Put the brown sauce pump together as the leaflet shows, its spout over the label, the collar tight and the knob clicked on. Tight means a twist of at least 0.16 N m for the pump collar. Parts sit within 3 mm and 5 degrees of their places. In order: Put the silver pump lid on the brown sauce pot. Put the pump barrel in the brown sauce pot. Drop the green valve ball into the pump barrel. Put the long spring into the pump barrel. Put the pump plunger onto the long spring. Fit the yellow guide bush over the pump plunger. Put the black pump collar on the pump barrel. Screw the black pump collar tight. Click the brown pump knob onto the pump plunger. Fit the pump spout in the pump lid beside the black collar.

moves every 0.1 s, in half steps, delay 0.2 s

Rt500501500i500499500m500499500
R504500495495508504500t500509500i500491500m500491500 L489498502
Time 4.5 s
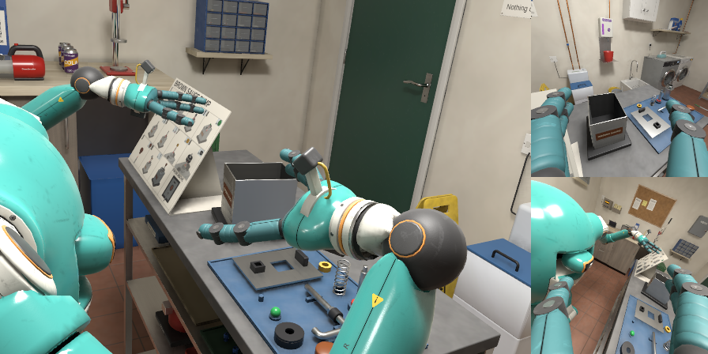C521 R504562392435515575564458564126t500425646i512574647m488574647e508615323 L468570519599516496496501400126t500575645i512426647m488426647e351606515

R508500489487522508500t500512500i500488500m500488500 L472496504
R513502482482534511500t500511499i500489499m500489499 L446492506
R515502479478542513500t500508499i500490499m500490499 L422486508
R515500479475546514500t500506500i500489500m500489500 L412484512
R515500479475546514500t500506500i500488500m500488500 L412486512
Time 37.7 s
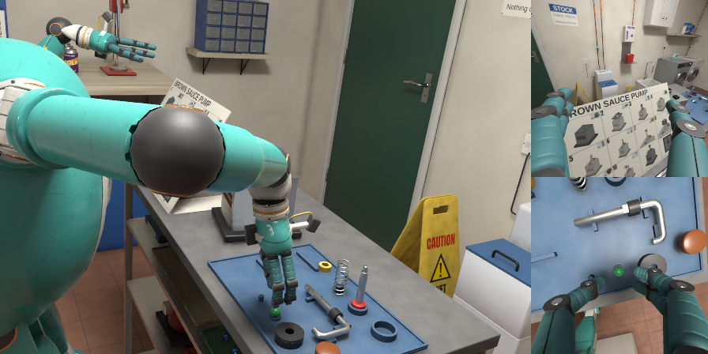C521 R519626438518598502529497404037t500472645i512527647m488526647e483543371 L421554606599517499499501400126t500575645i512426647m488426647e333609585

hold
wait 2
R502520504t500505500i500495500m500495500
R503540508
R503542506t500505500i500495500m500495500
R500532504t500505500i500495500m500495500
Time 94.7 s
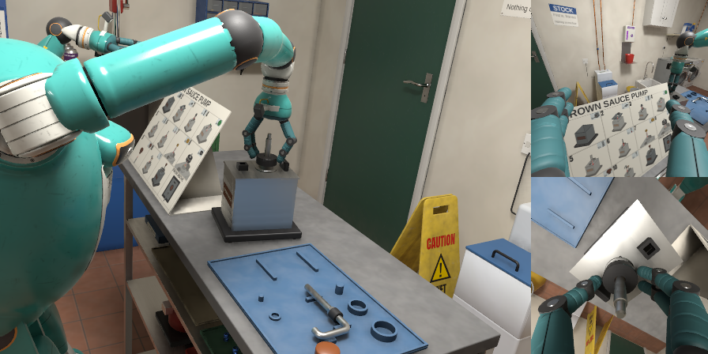C521 R512593532500600500402500520050t500466646i512533647m488534647e491525461 L422554606599517499499501400126t500575645i512426647m488426647e333609585

R498500502500386502500
R500502500500386502500e504512498
R500500500502388502500
R498500502502388500500
R498502502500388500500
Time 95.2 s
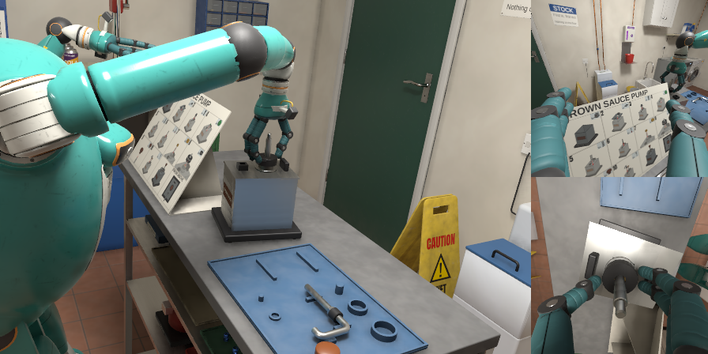C521 R512593532500600500435500424051t500465646i512534647m488534647e493529460 L422554606599516499499502400126t500575645i512426647m488426647e333609585

R498500500500386500500
R500500500500386502500
R500500500500386502500
R498500500500386500500
R498500500500386500500
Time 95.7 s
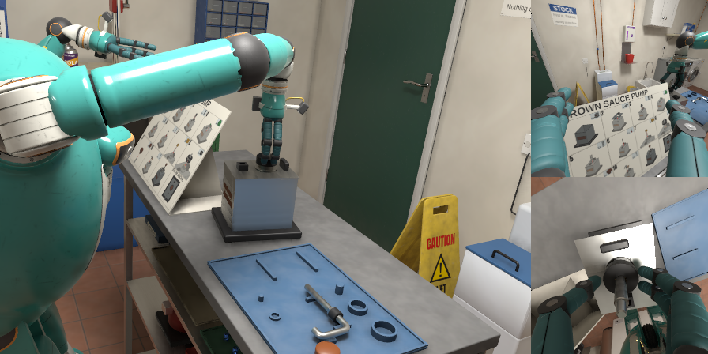C521 R511594532500600500524500403051t500465646i512534647m488534647e494532460 L422554606599517499499501400126t500575645i512426647m488426647e333609585

R500500498500386502500
R500500498500388502500
R500500498502386500500e504504498
R500502498500386500500
R500500500500386502500
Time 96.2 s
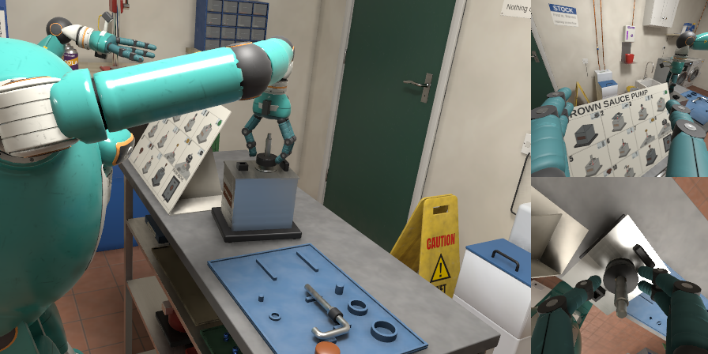C521 R511594532500600500599500484051t500465646i512534647m488534647e495536459 L422554606599517499499501400126t500575645i512426647m488426647e333609585

R500500500500388502500
R500500500500390500500
R500500500500408500500
R500500500500430502500
R500500500500462502500
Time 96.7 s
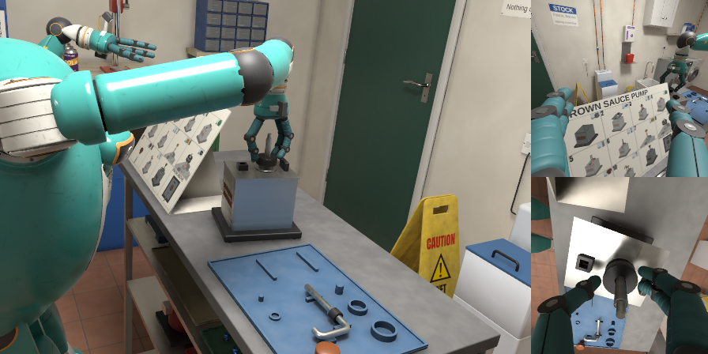C521 R511594532500600500572500569051t500465646i512534647m488534647e496538459 L422554606599517499499501400126t500575645i512426647m488426647e333609585

R500500500500488500500
hold
hold
R500500500500500500500t500505500i500495500m500495500
hold
Rt500505500i500495500m500495500
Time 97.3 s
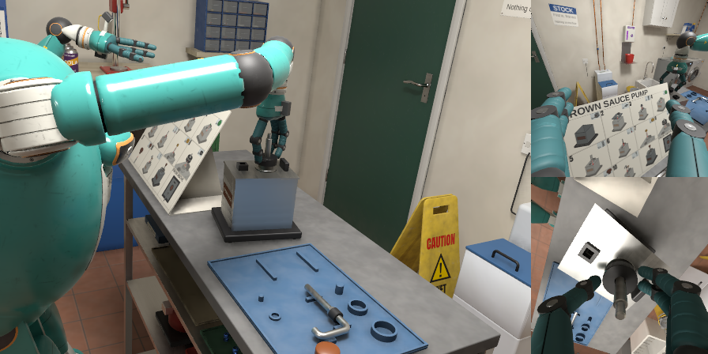C521 R511594532500600500553500585051t500466646i512534647m488534647e496539459 L422554606599517499499501400126t500575645i512426647m488426647e333609585

Rt500501500i500495500m500494500
Ri500495500m500499500
Rt500503499i500499499m500498499
Rt500508498i500497499m500495498
R500500498t500512497i500494498m500492498
R500500498500514500500t500513497i500492498m500490498
R500500500500540500500t500511497
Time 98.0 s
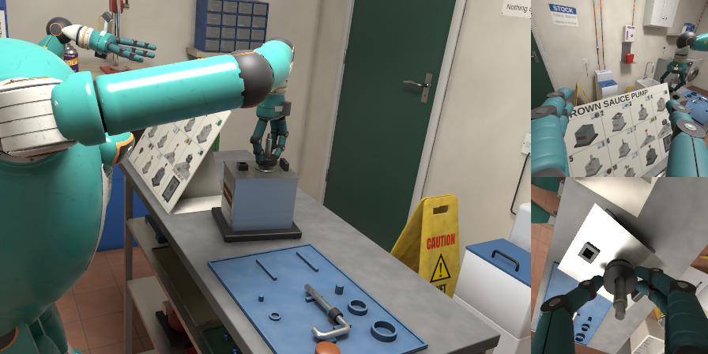C521 R511594532500600500553500585041t500470645i512528646m488530647e496539459 L422554606599517499499501400126t500575645i512426647m488426647e333609585

R500500500500568500500t500511497i500492498
R500500500500594498500
R500500500498610498500e496484502
R500500500500614500500
R500500500500614500500
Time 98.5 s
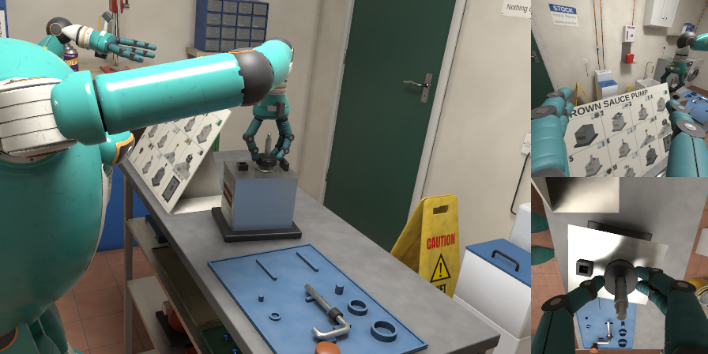C521 R511594532500600500595500532040t500471645i512528646m488530647e496537459 L422554606599517499499501400126t500575645i512426647m488426647e333609585

R500500500500614500500
R500500502500614500500
R500500502500614500500
R498500502500616498500
R498500500500616498500
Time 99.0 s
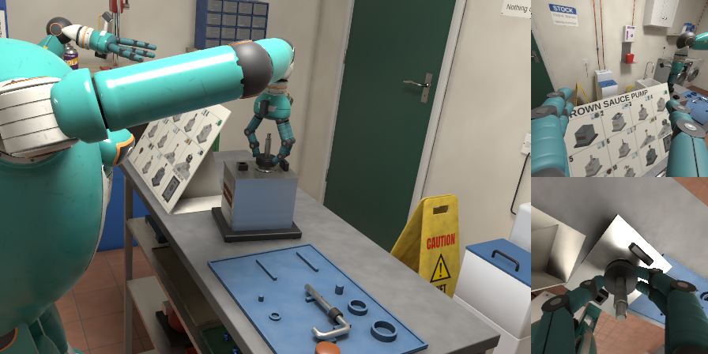C521 R511594532500600500574500433040t500471645i512528646m488530647e495535459 L422554606599517499499501400126t500575645i512426647m488426647e333609585

R498500500500614500500e492484503
R500500502500614500500
R500500502500616500500
R500502502500614500500
R498502502500614498500
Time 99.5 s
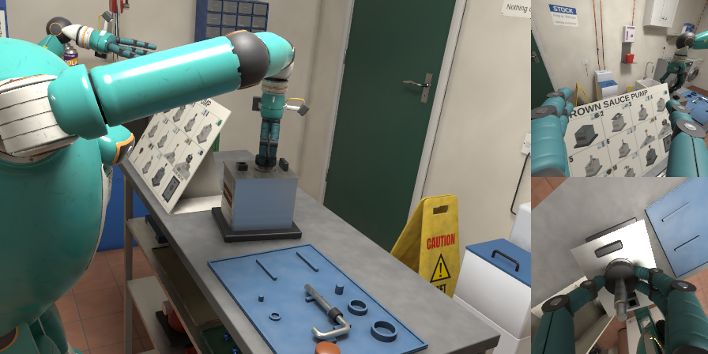C521 R512594532500600500476500403040t500472645i512528646m488530647e493531460 L422554606599517499499501400126t500575645i512426647m488426647e333609585

R498500502500616498500
R498500502500616500500
R500502502500616500500e493480505
R500502502500614498500
R500502502500614498500
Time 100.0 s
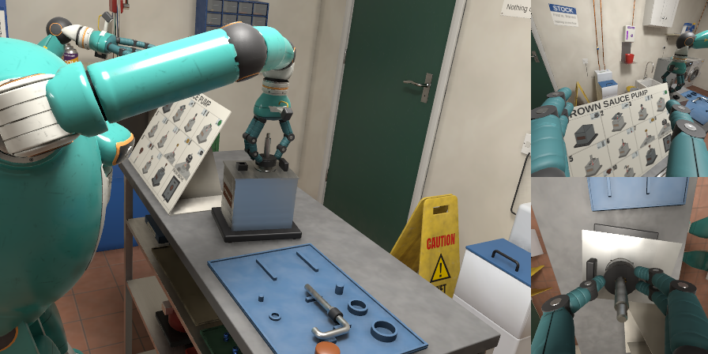C521 R512594532499600500403499474040t500472645i512528646m488530647e492527460 L422554606599517499499501400126t500575645i512426647m488426647e333609585

R500500504500614498500
R500502504500616498500
R500502502500614498500
R500502502500616498500
R502502502500604498500
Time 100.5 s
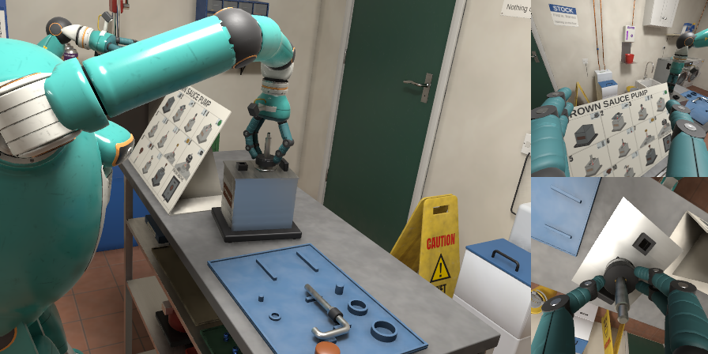C521 R511594532500600500431500572040t500472645i512528646m488530647e489522462 L421554605599517499499501400126t500575645i512426647m488426647e333609585

R502502502500582498500
R502502502500554500500
R502502500500524500500
hold
hold
